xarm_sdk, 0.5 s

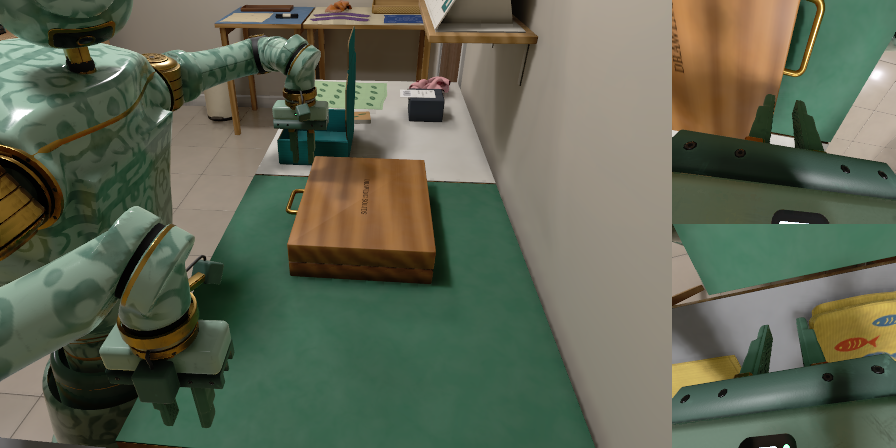R 377 -365 910, 0 -2 -100, 100 3 0, 30. L 404 268 912, 0 0 -100, -100 0 0, 23. Base. Camera 571 -647 1360, -9 82 -56, 100 10 -1
right.set_servo_cartesian([376.7, -365.1, 910.1, 180.0, 1.0, 91.9])
right.set_gripper_position(235)
left.set_servo_cartesian([403.9, 267.6, 911.7, -180.0, -0.2, -89.9])
left.set_gripper_position(175)
base.move(0.0, 0.0, 0.0)

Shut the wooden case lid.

finish()
